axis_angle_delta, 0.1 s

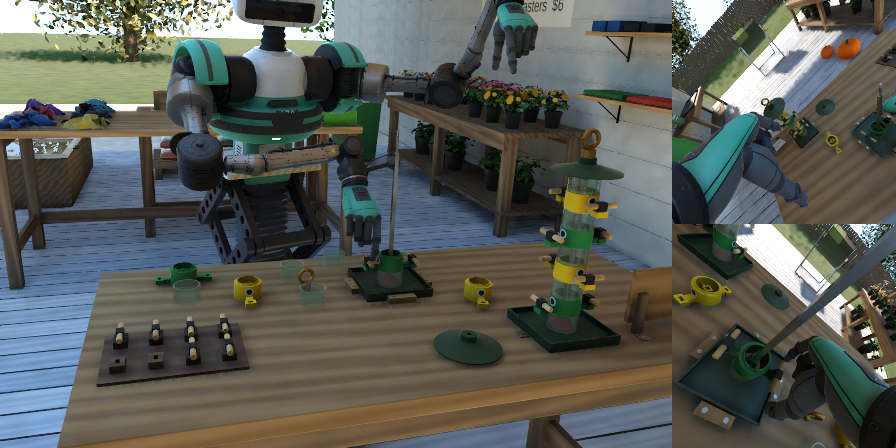R 488 5 90, 0 1 -100, 96 -29 0, 46, tips 15 5 125, 15 89 125, 6 43 74, -10 41 64, -21 40 58. L 557 301 480, 0 -1 -100, -88 48 0, 72, tips 15 12 123, 15 -106 124, 6 -43 74, -10 -40 66, -21 -39 60. Base. Camera 1486 -736 546, -79 52 -31, 54 84 3

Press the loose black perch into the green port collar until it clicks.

right position: -2.9 0.6 -0.1; rotation: -0.61 0.66 -0.44 0.1; gripper: 4.7; thumb: 0.0 0.0 0.0; index: 0.0 0.0 0.0; middle: 0.0 0.0 -0.1; ring: 0.0 0.0 0.1; little: 0.0 0.0 0.1
left position: 0.0 0.0 0.0; gripper: 7.1; thumb: 0.0 0.0 0.0; index: 0.0 0.0 0.0; middle: 0.0 0.0 0.0; ring: 0.0 0.0 0.0; little: 0.0 0.0 0.0
base: 0.0 0.0 0.0
